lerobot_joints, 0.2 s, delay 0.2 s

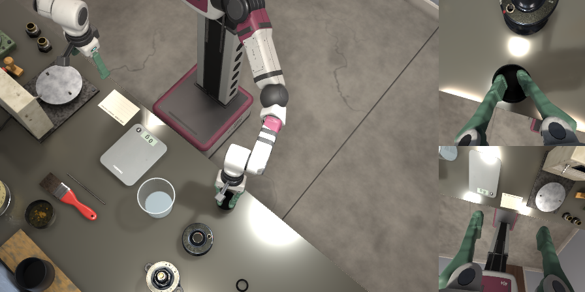R joints 113 6 7 -156 115 -158, 527 18 1248, 0 0 -100, 0 -100 0, 100. L joints 28 58 58 -131 77 9, 507 524 949, 33 17 -93, 46 -89 0, 21. Torso joints 806. Camera 849 693 2321, -32 -21 -92, -65 76 5
{"right_j1.pos": 113.4, "right_j2.pos": 5.6, "right_j3.pos": 7.0, "right_j4.pos": -156.3, "right_j5.pos": 114.6, "right_j6.pos": -158.2, "right_grip.pos": 100, "left_j1.pos": 27.6, "left_j2.pos": 58.3, "left_j3.pos": 58.2, "left_j4.pos": -131.4, "left_j5.pos": 76.6, "left_j6.pos": 9.0, "left_grip.pos": 21, "t1.pos": 806.1}

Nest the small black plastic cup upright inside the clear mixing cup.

{"right_j1.pos": 113.7, "right_j2.pos": 5.7, "right_j3.pos": 6.3, "right_j4.pos": -156.3, "right_j5.pos": 114.2, "right_j6.pos": -158.5, "right_grip.pos": 100, "left_j1.pos": 33.9, "left_j2.pos": 61.5, "left_j3.pos": 63.3, "left_j4.pos": -130.5, "left_j5.pos": 85.6, "left_j6.pos": 10.0, "left_grip.pos": 24, "t1.pos": 806.1}
